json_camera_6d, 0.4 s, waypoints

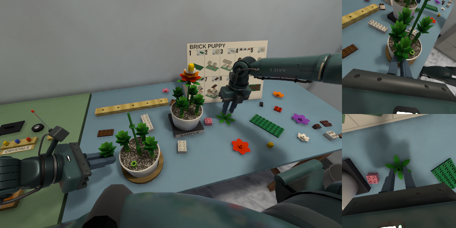R 258 -17 651, 0 71 71, 98 -12 12, 24. L -180 128 419, 61 7 79, 65 53 -54, 8. Base. Head -19 45. Camera 497, 0 -71 -71
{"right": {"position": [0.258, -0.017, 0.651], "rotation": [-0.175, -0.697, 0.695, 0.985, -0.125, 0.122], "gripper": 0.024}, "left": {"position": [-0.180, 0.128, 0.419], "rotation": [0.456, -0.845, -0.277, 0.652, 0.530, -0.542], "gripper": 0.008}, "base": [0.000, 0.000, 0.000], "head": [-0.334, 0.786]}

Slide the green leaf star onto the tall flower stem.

{"right": {"position": [0.258, -0.017, 0.652], "rotation": [-0.175, -0.697, 0.695, 0.985, -0.125, 0.123], "gripper": 0.024}, "left": {"position": [-0.120, 0.123, 0.406], "rotation": [0.508, -0.798, -0.325, 0.543, 0.589, -0.599], "gripper": 0.000}, "base": [0.000, 0.000, 0.000], "head": [-0.333, 0.786]}
